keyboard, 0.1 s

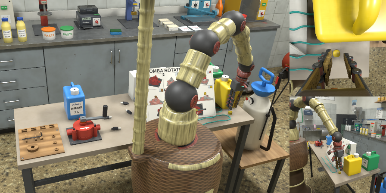R 580 954 1619, -4 99 11, 93 0 36, 32. Base. Camera 1012, 3 50 87, 100 -6 0

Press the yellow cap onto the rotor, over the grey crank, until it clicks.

> a1 f8
